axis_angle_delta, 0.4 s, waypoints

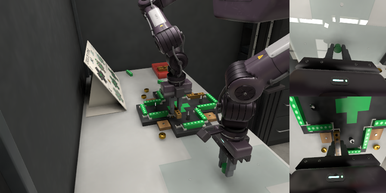R 379 18 76, 1 0 -100, -98 18 -1, 17. L 384 312 38, 0 0 -100, -20 -98 0, 25. Base. Camera 747 624 511, -32 -82 -46, -92 39 -6

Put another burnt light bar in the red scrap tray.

right position: -3.3 -7.3 2.4; rotation: -0.02 0.02 1.00 11.6; gripper: 0.9
left position: 0.0 -0.1 0.2; rotation: 0.80 -0.61 -0.04 0.1; gripper: 0.0
base: 0.0 0.0 0.0
